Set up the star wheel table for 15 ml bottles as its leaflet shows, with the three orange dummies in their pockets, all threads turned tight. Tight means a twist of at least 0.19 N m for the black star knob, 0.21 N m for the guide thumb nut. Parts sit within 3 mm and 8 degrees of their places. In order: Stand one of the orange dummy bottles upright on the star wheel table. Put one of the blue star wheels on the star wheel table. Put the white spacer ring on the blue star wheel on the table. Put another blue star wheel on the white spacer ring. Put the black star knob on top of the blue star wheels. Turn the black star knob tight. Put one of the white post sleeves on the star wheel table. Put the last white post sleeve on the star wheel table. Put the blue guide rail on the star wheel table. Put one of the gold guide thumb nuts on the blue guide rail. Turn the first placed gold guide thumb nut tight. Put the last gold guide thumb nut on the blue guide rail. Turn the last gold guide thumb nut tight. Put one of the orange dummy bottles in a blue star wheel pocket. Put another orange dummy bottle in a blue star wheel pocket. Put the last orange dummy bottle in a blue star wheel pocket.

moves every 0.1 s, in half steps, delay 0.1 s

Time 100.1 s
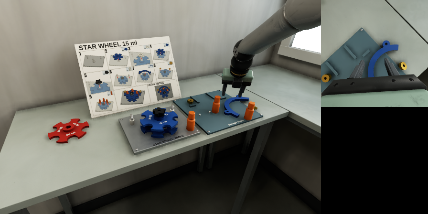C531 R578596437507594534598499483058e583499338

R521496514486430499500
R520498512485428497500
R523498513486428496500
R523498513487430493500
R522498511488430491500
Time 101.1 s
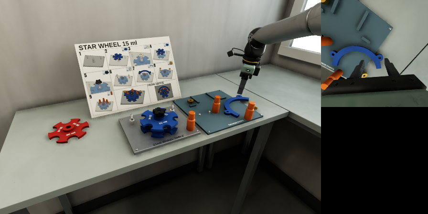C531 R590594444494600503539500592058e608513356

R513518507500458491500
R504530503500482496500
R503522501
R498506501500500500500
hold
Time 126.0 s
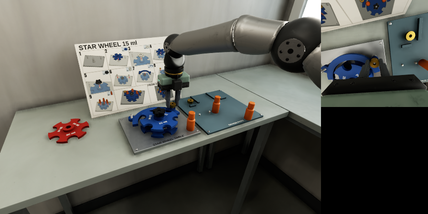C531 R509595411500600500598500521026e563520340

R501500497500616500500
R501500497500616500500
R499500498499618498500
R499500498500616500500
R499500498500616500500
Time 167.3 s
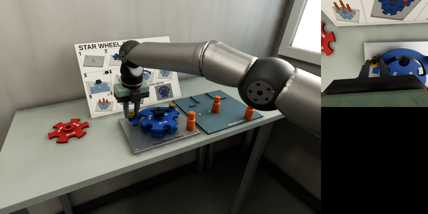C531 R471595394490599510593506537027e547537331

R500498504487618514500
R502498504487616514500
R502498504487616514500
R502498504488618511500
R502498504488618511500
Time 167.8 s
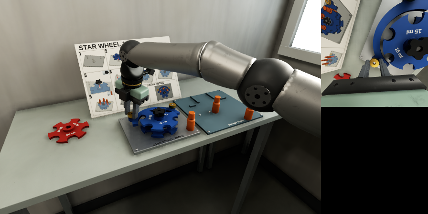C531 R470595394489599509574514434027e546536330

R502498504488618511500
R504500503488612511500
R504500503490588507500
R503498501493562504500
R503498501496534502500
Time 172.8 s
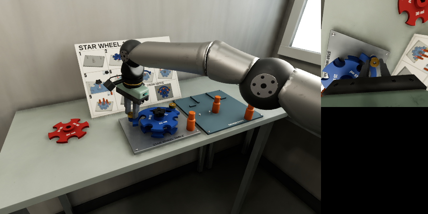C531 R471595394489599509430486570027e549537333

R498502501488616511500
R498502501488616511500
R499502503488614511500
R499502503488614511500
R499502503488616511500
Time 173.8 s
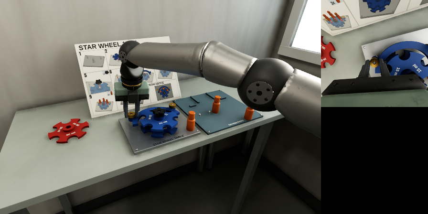C531 R471595393490599510599509515027e547536331

R500498504487614514500
R502498504489614513500
R502498504488616511500
R502500504488616511500
R502500504488616511500
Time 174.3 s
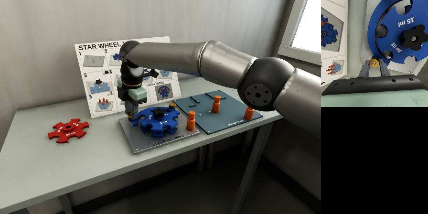C531 R470595394489599509557514419027e546536330

R504500503489610508500
R504500503490588507500
R504498503494560506500
R503498501496532502500
hold
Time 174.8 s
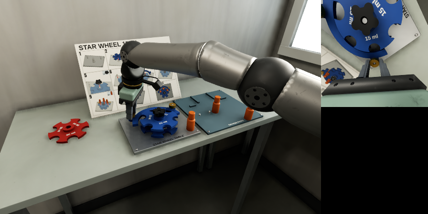C531 R470595394488599509472505404027e546536329

hold
R503498501500498500511
hold
hold
hold
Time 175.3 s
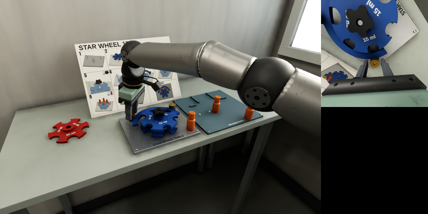C531 R471595394488599509468505405037e546535329

R500500500502496499500
R500500500503478496500
R500500500504456495500
R500500500508424493500
R500500500511398492500
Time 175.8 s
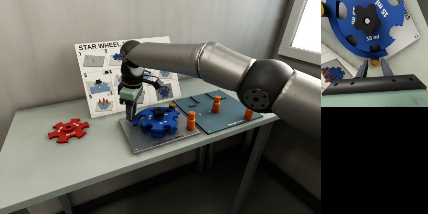C531 R471595394489599509485507401037e546536330

R500500500514388488500
R500500500514386488500
R500500500512384489500
R500500500512384489500
R500500500512386489500
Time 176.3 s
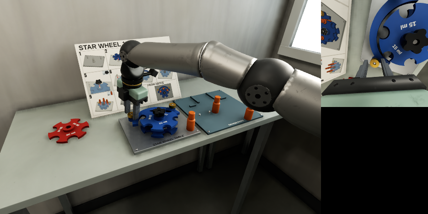C531 R471595394489599509577514438037e547537331

R500500500513386491500
R501502502513386491500
R500500500512384489500
R499500498512384489500
R500500500514384488500
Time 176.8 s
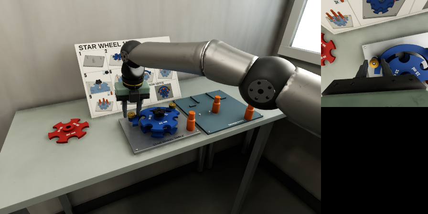C531 R471595394489599509591507542037e547537332

R500498500515386490500
R500502500512386489500
R502500499512386489500
R500500500512386489500
R500498500515384490500
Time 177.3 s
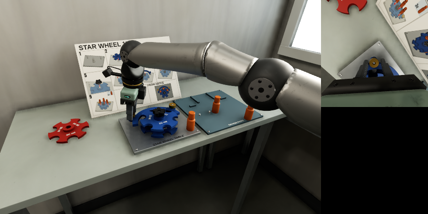C531 R471595394489599509515493599037e548536333

R500502500513384491500
R500498500512386489500
R500502500514386488500
R500502500515384490500
R501496502513388491500
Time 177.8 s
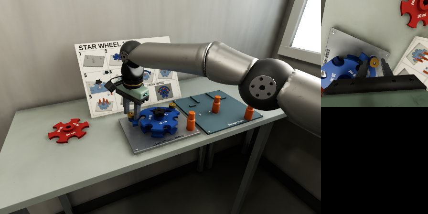C531 R471596394489599509414486548037e549537333

R500500500509414491500
R499502498506442494462
R500500500504470498500
R501498502502490499500
hold
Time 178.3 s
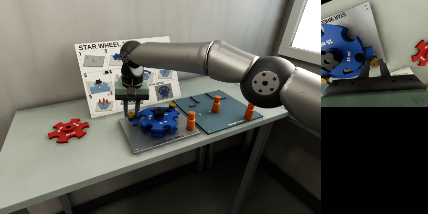C531 R470595394488599509403490480027e549537334

R501500502500504500500
R501500502496522502500
R501500502496546505500
R501500502493578508500
R501500502488604511500
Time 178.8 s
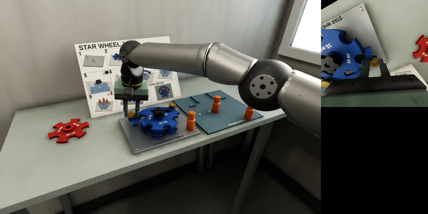C531 R470595394489599509401490496027e549537334

R501498502486614512500
R501498502487616514500
R501498502489618513500
R501498502488618511500
R501498502488616511500
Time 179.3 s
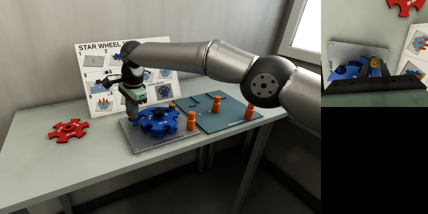C531 R471595394489599509447486584027e549536333

R499498503488616511500
R499498503486616512500
R499498503486616512500
R499500503488616511500
R499500503488616511500
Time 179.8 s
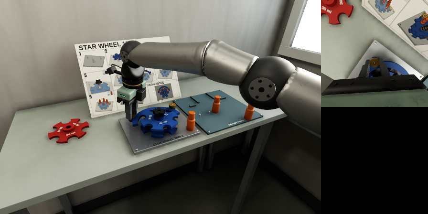C531 R471595394489599509551498586027e548536332

R499500503486616512500
R499500503486618512500
R499500503487618514500
R499500503487616514500
R500498504487616514500
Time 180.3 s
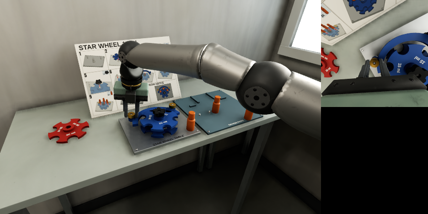C531 R470596394490599510599511493027e546537331

R502500504487616514500
R502500504489616513500
R502500504488616511500
R501500502488618511500
R501500502488612511500
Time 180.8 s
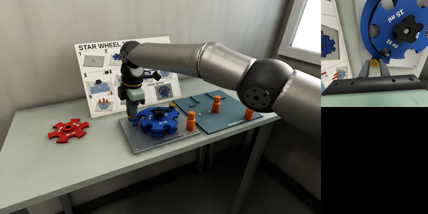C531 R470596394489599509538513408027e546537330

R501500502490590507500
R501498502493560504500
R501498502496532502500
hold
hold
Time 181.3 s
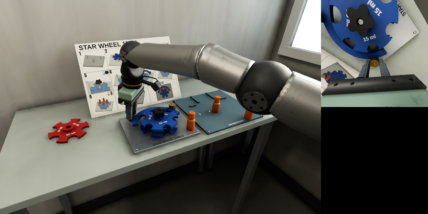C531 R470596394489599509470505405026e545537329

R501500502502500499511
hold
hold
hold
R500500500500496500500
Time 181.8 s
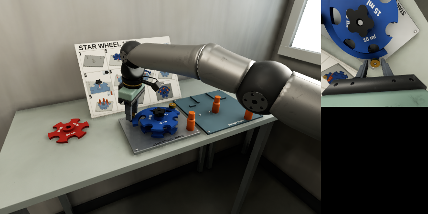C531 R471596394489599509467505406037e545537329

R500500500502478499500
R500500500505454497500
R500500500510424493500
R500500500510400490500
R500500500512390489500
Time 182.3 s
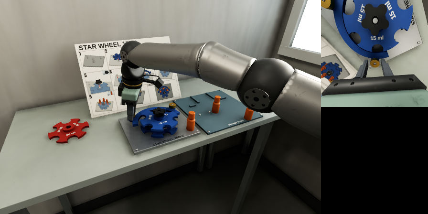C531 R471596394489599509501510400037e546536329

R500500500513388491500e507492510
R500498500513388491500
R501500502512388489500
R500500500512388489500
R500500500512386489500
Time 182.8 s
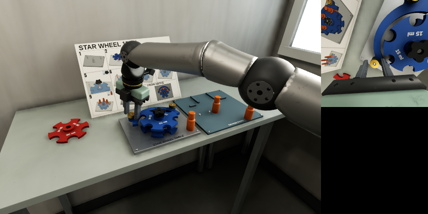C531 R471595394489599509588514454037e547536331

R500500500512386489500
R499502498512388489500
R500500500513388491500
R500498500513386491500
R502500499512386489500
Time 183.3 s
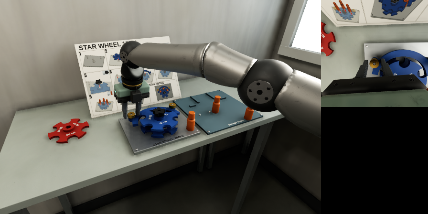C531 R470596394489599509582504557037e548537332

R502502499512388489500
R500500500513388491500
R500500500513388491500
R500500500514388488500
R500500500514386488500
